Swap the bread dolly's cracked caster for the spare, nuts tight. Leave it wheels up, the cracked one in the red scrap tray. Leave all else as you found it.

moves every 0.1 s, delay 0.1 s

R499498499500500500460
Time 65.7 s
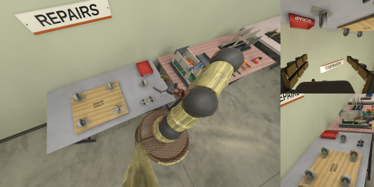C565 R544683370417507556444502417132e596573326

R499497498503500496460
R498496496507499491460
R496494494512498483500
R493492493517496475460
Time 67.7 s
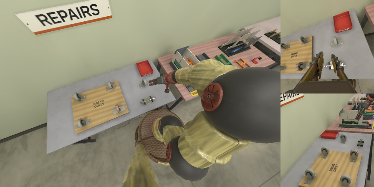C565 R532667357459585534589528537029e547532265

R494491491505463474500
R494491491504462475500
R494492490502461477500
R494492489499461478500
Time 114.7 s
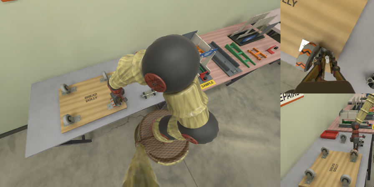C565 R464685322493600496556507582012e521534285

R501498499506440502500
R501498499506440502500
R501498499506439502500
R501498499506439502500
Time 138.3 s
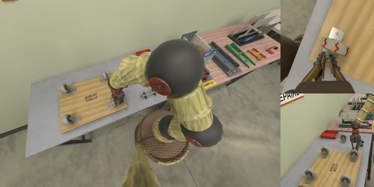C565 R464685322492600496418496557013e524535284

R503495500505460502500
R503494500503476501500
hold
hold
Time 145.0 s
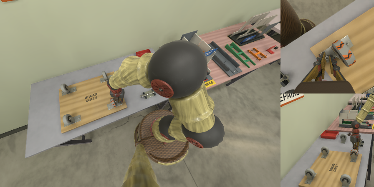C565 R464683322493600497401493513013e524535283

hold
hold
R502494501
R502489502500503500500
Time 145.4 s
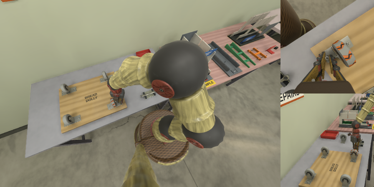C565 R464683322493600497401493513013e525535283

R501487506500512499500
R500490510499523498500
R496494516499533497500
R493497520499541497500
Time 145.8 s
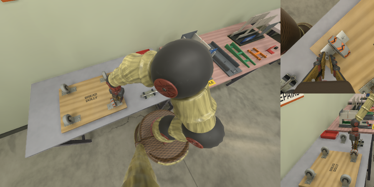C565 R463679325494600497406495535013e525534283

R492500521499545497500
R492502520499546497500
R492503518500545498500
R492505517501541498500
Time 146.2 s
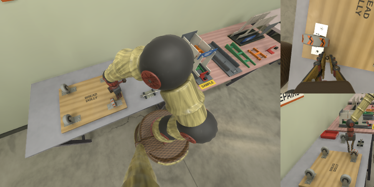C565 R460680334498600498446500584013e520536288

R493508513501533499500
R496510509501523499500
R499510504501512500500
R501509501500504500511
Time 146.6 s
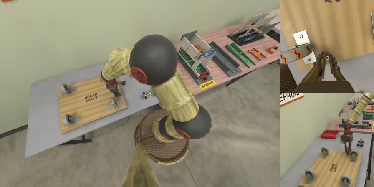C565 R457684339500600500485500599013e514539292

R501505499
R501501499
hold
hold
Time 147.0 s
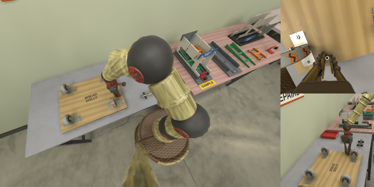C565 R457687339500600500486500599017e513540294

hold
hold
hold
R500492499500500500497
R497484500
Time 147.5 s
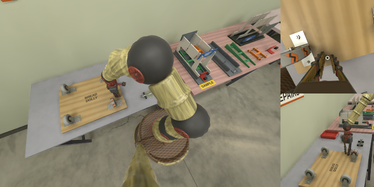C565 R457686339500600500486500599023e513540294

R486478501501502500500
R475478500501505500500
R464482495501510499500
R458485487501513498500
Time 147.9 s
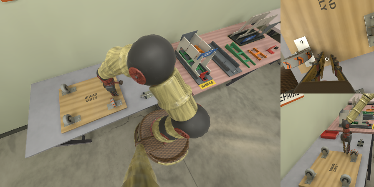C565 R451679340501600501490499599021e512539292

R460489475501516498500
R468491465501518498500
R483494456502519499500
R496497453502518499500
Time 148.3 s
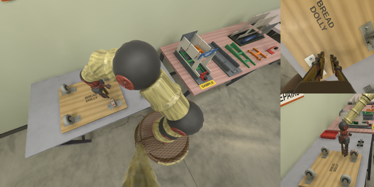C565 R435675330505600502512497599021e505540289

R509503457501514499500
R517508466500510499500
R518512480
R514510492499502500500
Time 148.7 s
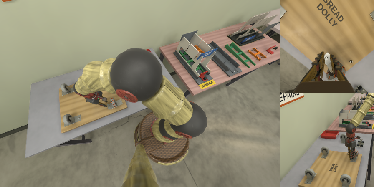C565 R436677314508600504532493595021e506538282

R508506498
hold
hold
hold
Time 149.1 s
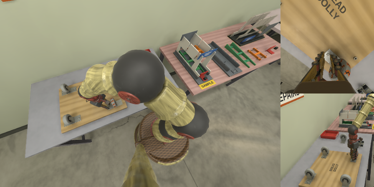C565 R440680312508600503534494594021e506539282

hold
R503504501
R504510502501501501500
R504513502
R503511501500500500479
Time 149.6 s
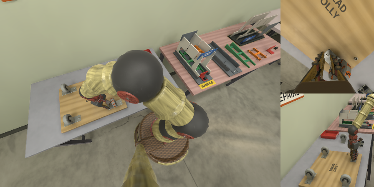C565 R440682312508600504534494594021e506539282

R502506500500500500500
hold
hold
R502499499
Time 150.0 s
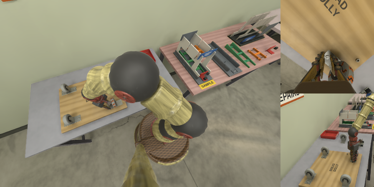C565 R441685313507600504534494594021e504541283

hold
hold
hold
hold
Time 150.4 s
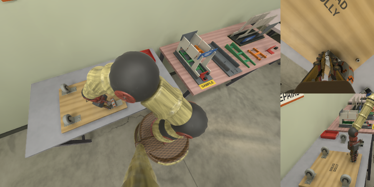C565 R441685313507600504534494594013e504541283

hold
R501499499500498500500
R501498499499486500500
R501498499498471499500
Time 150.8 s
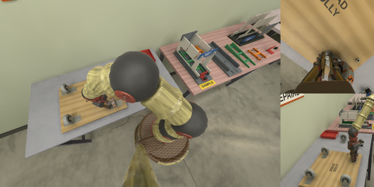C565 R441685313508600504534494594013e504541283

R501498499497456498500
R501499499496446498500
R501499499496442498500
R501499499496441497500
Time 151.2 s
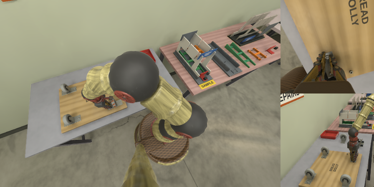C565 R441685313507600504477498597013e504540283

R501498500496440497500
R501498500495440497500
R501498500496440497500
R501499500496441497500
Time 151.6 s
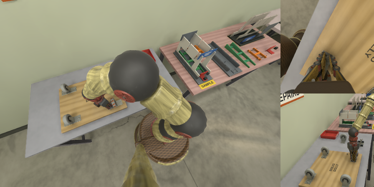C565 R441685313507600504411504546013e504540283

R501499500496441497500
R501499500496442497500
R501499500497450498500
R501499500498461498510
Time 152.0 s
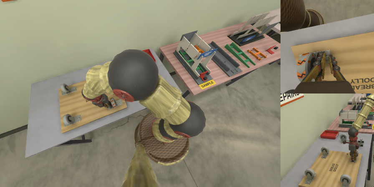C565 R441685313507600503407508464013e503540283

R500499500499477499508
hold
hold
hold
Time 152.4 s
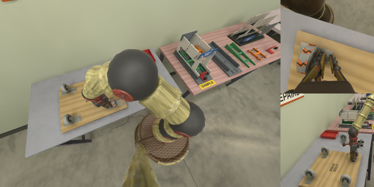C565 R441685313507600504427508432018e503540283

R502499499
R502498499500501500500
R502494499500505500500
R502491499501513501500
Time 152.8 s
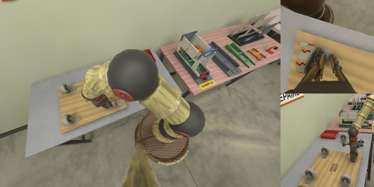C565 R441685312507600504426508433021e503540283

R501492499503531501500
R501495499504549502500
R500497499504559502500
R500498499504561503500
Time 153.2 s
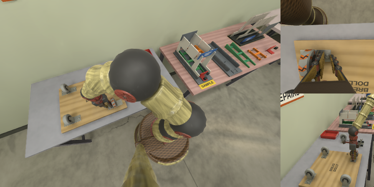C565 R441683312508600504405508469021e504539283

R500498499504561503500
R501498499504561503500
R502498500504561503500
R503499500504561502500
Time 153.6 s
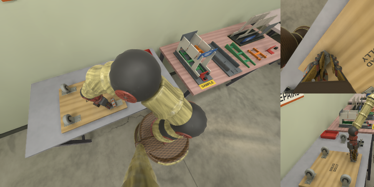C565 R440683312507600504415504553021e505539282

R503499500504561502500
R502499500504561503500
R501498500504561503500
R502498499504561502500
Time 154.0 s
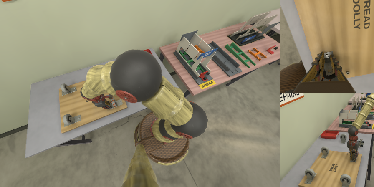C565 R441683313507600504487497599021e505539282

R501498499504561502500
R501499499504561503500
R501498500504561503500
R502498500504561503500
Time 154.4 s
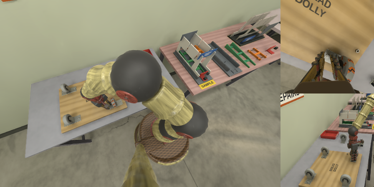C565 R441683312508600504568492573021e505539282

R501498499504561503500
R501498499504561502500
R501498499504560502500
R501498499504560503500
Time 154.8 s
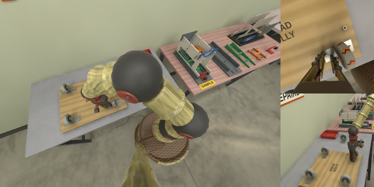C565 R441683313507600503600493494021e505540282

R502499499504561503500
R502498500504560502500
R501498500504554502500
R500498499503544502500
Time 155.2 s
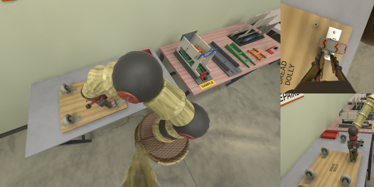C565 R441683313508600503560498420021e506540282

R501499498502527501500
hold
hold
R501498500
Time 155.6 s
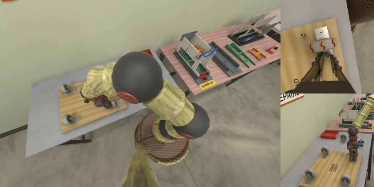C565 R441683312508600504521502402021e506540282

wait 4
R501498500
hold
hold
hold
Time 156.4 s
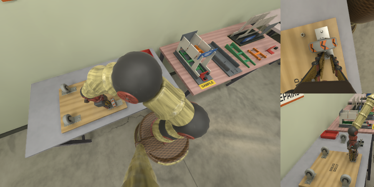C565 R441683313508600504522502402021e506540282

R502503499500498501500
R503506499500496500479
R503505499500497500500
R501501499
hold
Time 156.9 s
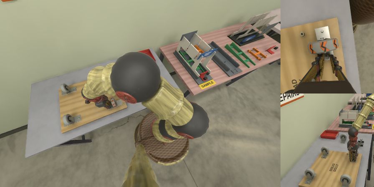C565 R441685313508600504525502403021e505541283

hold
hold
hold
hold
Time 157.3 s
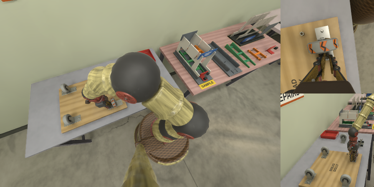C565 R441685313507600504525502403013e505541283

R502498499500496500500
R502498499499478499500
R502498499497458498500
R502498499496445497500
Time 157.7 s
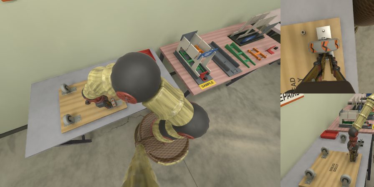C565 R441685312507600504537501407013e505541283

R502498500495441497500
R501498500495439497500
R501498500496439497500
R501498499496439497500
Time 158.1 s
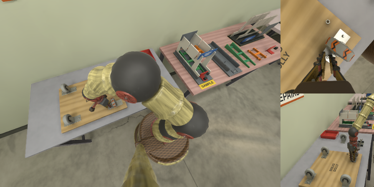C565 R441685313507600504593495464012e505540283

R501498499496439497500
R501498499496439496500
R501498499496439496500
R501498499496439497500
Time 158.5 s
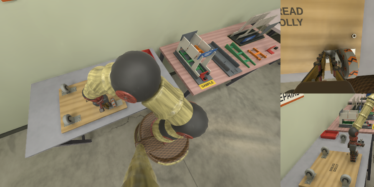C565 R441685312507600504587492549012e505540283

R501498499496439497500
R501499499496439497500
R501499499496439497500
R501499499496439497500
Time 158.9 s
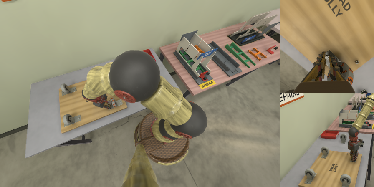C565 R441685312507600504517495598012e504540283

R501499499496439497500
R501499499495439497500
R501499499495439497500
R502499499496439497500
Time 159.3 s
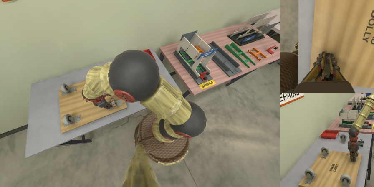C565 R441685313507600504435501576012e504540283

R502499499496439497500
R502499499496439496500
R502499499496440496500
R502499499496442496500
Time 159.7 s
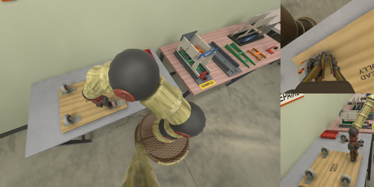C565 R441685313506600504400506499012e504539283

R502499499496447497510
R502499499498466498508
R502499499499487499500
hold
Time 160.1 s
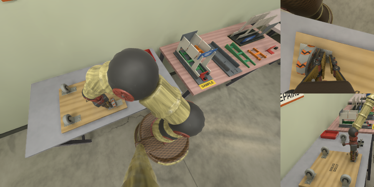C565 R441685312507600504425508434012e504539283

hold
R502499500
R502498500
R502495500500505500500
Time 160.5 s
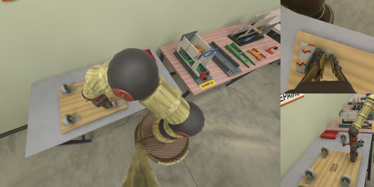C565 R441685313507600504427508432020e504539283

R501491499501513500500
R501490499502532501500
R501489499504550502500
R501490500505560503500
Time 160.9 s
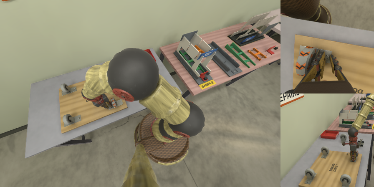C565 R442685312508600503414508450020e505539283

R500495499505561503500
R499499499504561502500
R500500500504561502500
R501499500504561502500
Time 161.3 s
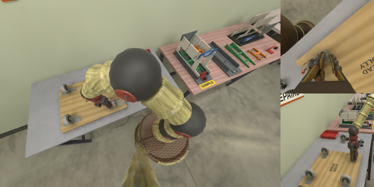C565 R440683312507600504406506533020e504539283

R503498500504561503500
R503497500504561503500
R502498500504561503500
R501498500504561503500
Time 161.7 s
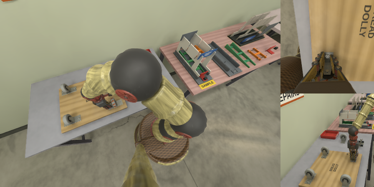C565 R441683312507600504465499594020e505539283

R501499499504561502500
R501498499504561502500
R501499499504561503500
R501498500504561503500
